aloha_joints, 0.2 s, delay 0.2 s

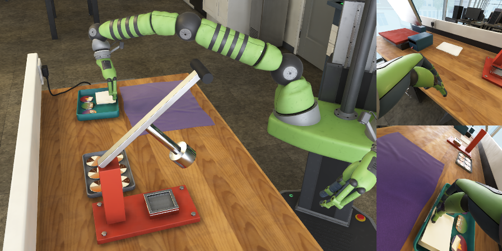R joints 61 45 -28 43 39 95 -126, 313 -870 916, -11 -6 -99, 70 71 -11, 8, tips 16 24 147, 15 61 144, 6 34 82. L joints -18 26 -6 110 42 4 -18, 662 29 1019, 5 -57 -82, -100 -9 0, 6, tips 17 -26 146, 15 -61 144, 6 -34 83. Torso joints 430. Camera 1420 60 1634, -76 -40 -52, -47 88 0
[-0.316, 0.453, -0.101, 1.925, 0.733, 0.062, -0.309, 0.05, 0.017, -0.026, 0.146, 0.015, -0.061, 0.144, 0.006, -0.034, 0.083, 1.062, 0.779, -0.485, 0.758, 0.684, 1.656, -2.202, 0.07, 0.016, 0.024, 0.147, 0.015, 0.061, 0.144, 0.006, 0.034, 0.082, 0.430]

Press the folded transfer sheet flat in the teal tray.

[-0.317, 0.453, -0.101, 1.924, 0.733, 0.061, -0.309, 0.05, 0.015, -0.020, 0.145, 0.015, -0.061, 0.144, 0.006, -0.034, 0.082, 1.065, 0.797, -0.479, 0.778, 0.683, 1.622, -2.220, 0.07, 0.015, 0.021, 0.146, 0.015, 0.060, 0.144, 0.006, 0.034, 0.082, 0.430]
